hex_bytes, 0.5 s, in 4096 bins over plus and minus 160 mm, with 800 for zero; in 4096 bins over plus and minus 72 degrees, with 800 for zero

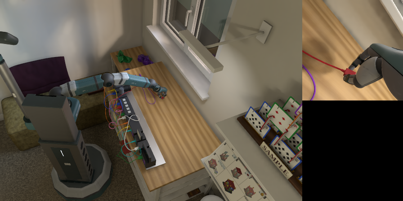R 152 1495 1360, 5 100 -8, 89 -1 46, 5, tips 16 33 124, 16 63 125, 7 45 63. Base. Camera 2351, 3 75 66, 100 -4 0

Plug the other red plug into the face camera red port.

7888088C280C7F47FEFFF800800800800800800800800800800800800
